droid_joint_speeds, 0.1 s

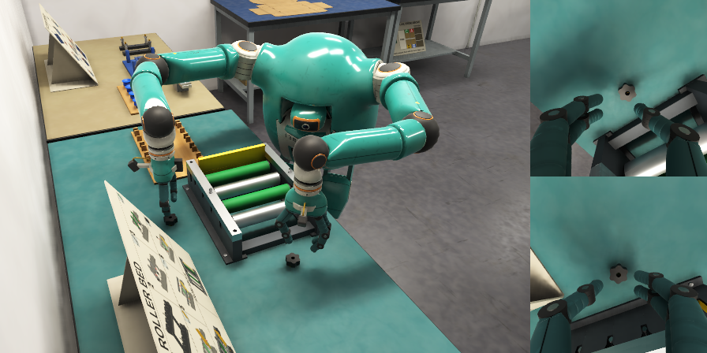R joints 112 60 -79 77 -83 88 15, 609 -222 67, 1 0 -100, -90 -44 0, 43, tips 0 -30 146, 12 29 147, -12 29 147. L joints 110 47 -69 68 -89 95 -36, 621 139 77, 0 -1 -100, 14 -99 1, 43, tips 0 30 146, 12 -30 147, -12 -30 147. Torso joints 390. Base. Camera 1360 319 765, -78 -29 -56, -36 93 2

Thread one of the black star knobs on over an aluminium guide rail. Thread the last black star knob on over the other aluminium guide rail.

[-0.01, 0.00, 0.00, -0.01, 0.00, 0.00, -0.01, 0.66, 0.000, 0.000, 0.000, 0.000, 0.000, 0.000, 0.000, 0.000, 0.000, 0.06, -0.22, -0.05, -0.33, -0.04, 0.00, 0.03, 0.66, 0.000, 0.000, 0.000, 0.000, 0.000, 0.000, 0.000, 0.000, 0.000, 0.000, 0.000, 0.000, 0.00]
